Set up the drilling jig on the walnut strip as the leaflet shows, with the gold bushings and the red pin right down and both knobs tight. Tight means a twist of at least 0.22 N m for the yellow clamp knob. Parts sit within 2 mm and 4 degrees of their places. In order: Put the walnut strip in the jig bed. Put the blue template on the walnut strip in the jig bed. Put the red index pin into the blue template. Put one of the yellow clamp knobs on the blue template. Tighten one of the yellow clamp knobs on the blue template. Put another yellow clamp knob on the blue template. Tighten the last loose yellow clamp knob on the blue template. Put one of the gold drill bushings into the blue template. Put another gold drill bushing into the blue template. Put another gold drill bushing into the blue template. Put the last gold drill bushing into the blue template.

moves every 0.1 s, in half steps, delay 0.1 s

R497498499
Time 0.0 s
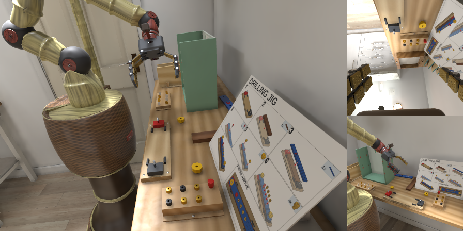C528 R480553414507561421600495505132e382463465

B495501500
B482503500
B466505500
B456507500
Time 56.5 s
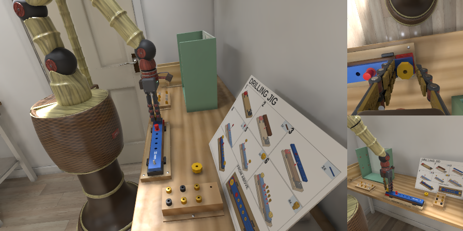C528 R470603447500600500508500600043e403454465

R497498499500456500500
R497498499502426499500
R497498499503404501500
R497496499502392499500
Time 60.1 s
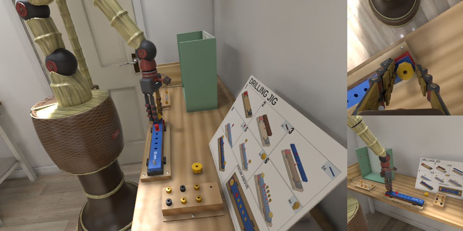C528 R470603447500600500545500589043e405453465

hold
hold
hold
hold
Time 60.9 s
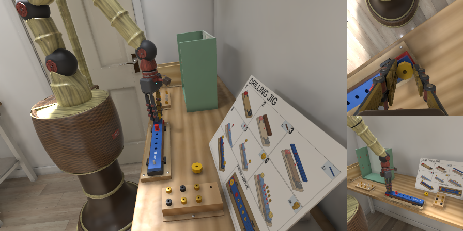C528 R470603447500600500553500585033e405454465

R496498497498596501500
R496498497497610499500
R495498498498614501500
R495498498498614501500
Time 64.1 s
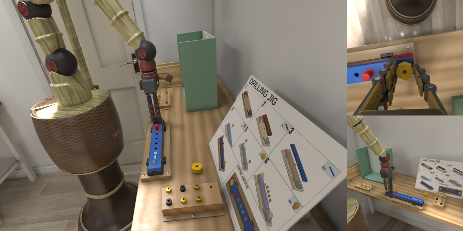C528 R470604447500600500508500600038e407452464

hold
hold
hold
R497496499500470500500
R497496499500438500500
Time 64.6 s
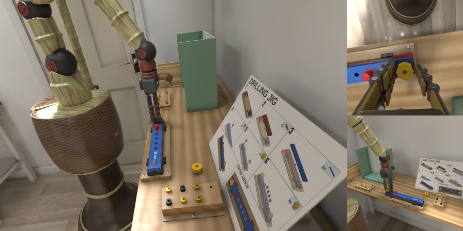C528 R470603447500600500500500600042e407452464

R497498499500412500500
R499498498502396499500
R499496498502388499500
R496496497502388499500
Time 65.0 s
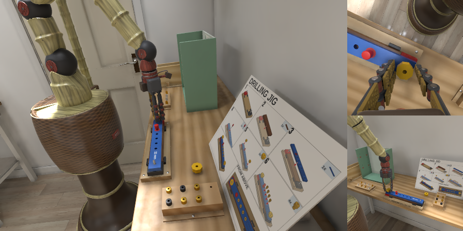C528 R470603447500600500443500582042e407452464

R496498500502386499500
R497498499502386499500
R499496498500386500500
R497496499500388500500
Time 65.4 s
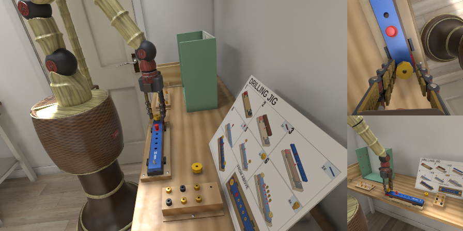C528 R470603447500600500401500514042e407452464

R497498499502388499500
R497498499502386499500
R496498497500386500500
R497498499500386500500
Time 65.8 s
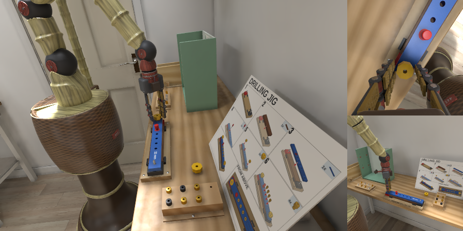C528 R470603447500600500423500437042e407452464

R497498499503388501500
R497496499503388501500
R499496498502386499500
R497496499501386497500
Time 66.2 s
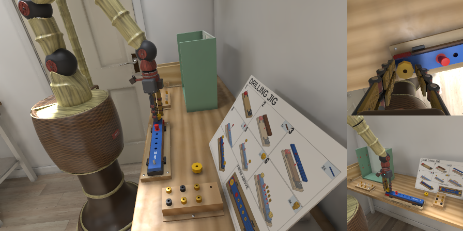C528 R470603447499600500494500400042e408452464

R497498499502386499500e500504500
R497498499500386500500
R499498498500388500500
R499496498502388499500
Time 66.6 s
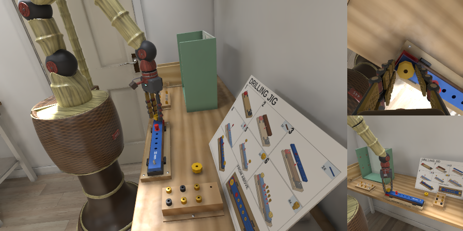C528 R470604447500600500569500428042e407452464

R497496499502386499500
R497496499502386499500
R497496499502386499500
R497498499502388499500
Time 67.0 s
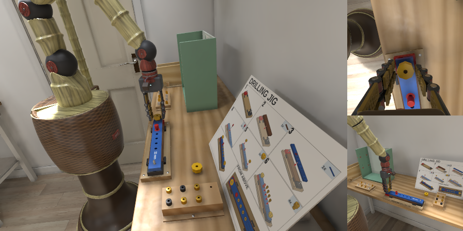C528 R470603447500600500600500502042e407452464

R497498499502388499500
R497498499502390499500
R497496499502402499500
R497496499500422500500
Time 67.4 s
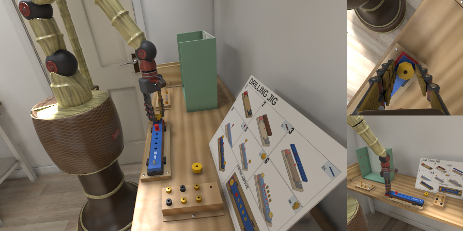C528 R470603447500600500568500573042e407452464

R497498499500456500500
R497498499500484500500
hold
R497496499500500500481
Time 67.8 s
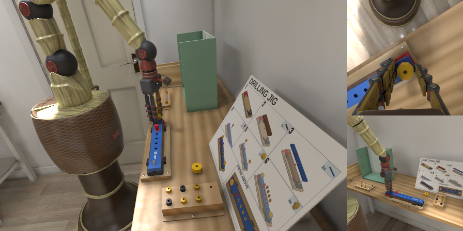C528 R470603447500600500545500589042e407452464

hold
hold
hold
hold
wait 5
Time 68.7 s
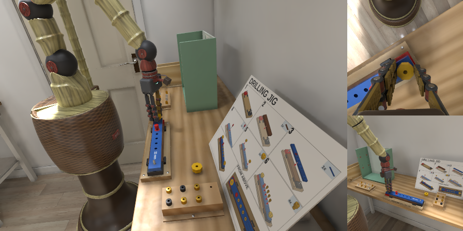C528 R470603447499600500545500589034e407452464

hold
hold
R499498498501506497500
R499498498499530498500
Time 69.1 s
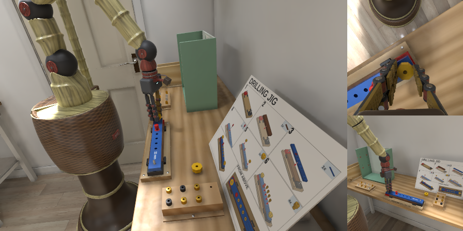C528 R470603447500600500545500589033e407452464

R499498498500558500500
R499498498500586500500
R499498498497604499500
R498498496497612499500
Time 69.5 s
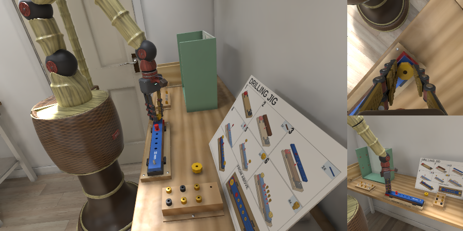C528 R470603447500600500575500566032e408452464

R496498497498614501500
R496498497498614501500
R496498497498612501500
R496498497496612502500
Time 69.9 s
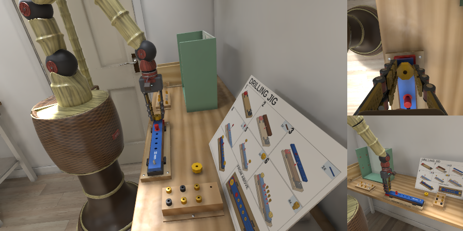C528 R470603447501600501599500490032e407452464

R496498497496614502500
R495498498499614503500
R495498498498614501500
R495498498498612501500
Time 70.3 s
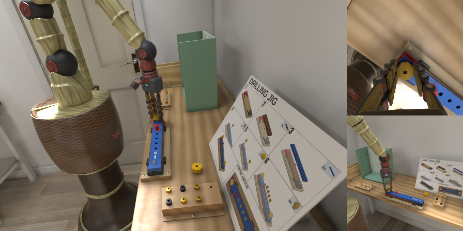C528 R470603447501600500560500420033e408452464

R495498498499612503500
R493498499499614503500
R493498499498614501500
R493498499498614501500
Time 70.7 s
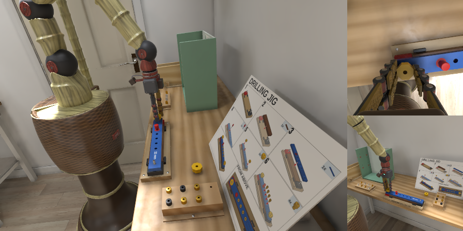C528 R471604447500600500482500402033e408451464

R494498501499614503500
R494498501499612503500
R494498501499612503500
R494498501499614503500
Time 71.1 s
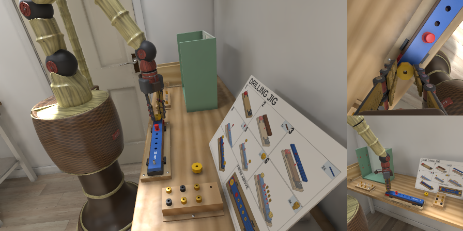C528 R470604447501600500416501446033e408451464

R495498503499614503500
R496498502499612503500
R496498502499612503500
R496498502499614503500
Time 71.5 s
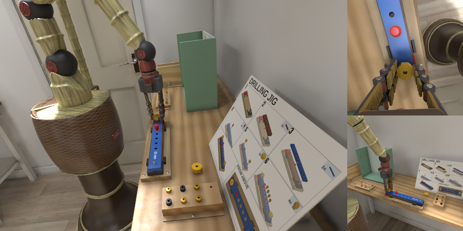C528 R470604447501600500403501525033e408451464

R496498502499614503500
R498498501501614502500
R498498501501610502500
R498498501501596502500
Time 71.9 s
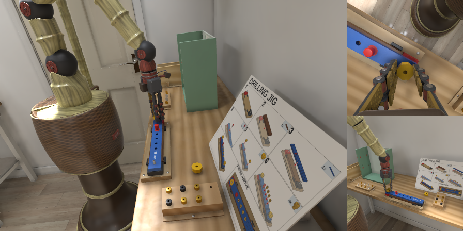C528 R470604447501600500453501588033e408451464

R498498501501578502510
R498498501501546502500
hold
hold
